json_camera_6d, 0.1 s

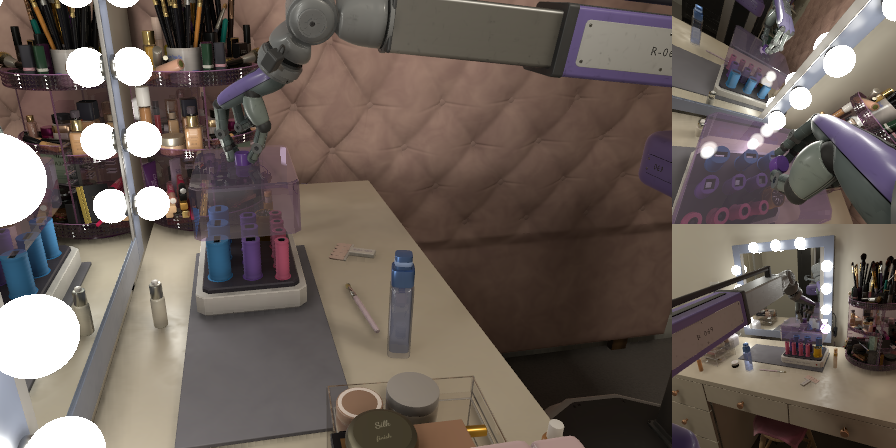R -142 -107 818, 0 92 40, -93 -15 34, 17, tips 15 31 121, 23 63 122, 6 63 123, -8 28 64, -17 31 56. Camera 447, 0 -92 -40
{"arm": {"position": [-0.142, -0.107, 0.818], "rotation": [-0.368, 0.368, -0.853, -0.930, -0.146, 0.338], "gripper": 0.017, "thumb": [0.015, 0.031, 0.121], "index": [0.023, 0.063, 0.122], "middle": [0.006, 0.063, 0.123], "ring": [-0.008, 0.028, 0.064], "little": [-0.017, 0.031, 0.056]}}

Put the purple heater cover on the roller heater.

{"arm": {"position": [-0.142, -0.103, 0.819], "rotation": [-0.368, 0.365, -0.855, -0.930, -0.148, 0.337], "gripper": 0.002, "thumb": [0.016, 0.047, 0.116], "index": [0.022, 0.056, 0.121], "middle": [0.006, 0.054, 0.119], "ring": [-0.009, 0.028, 0.063], "little": [-0.016, 0.032, 0.057]}}
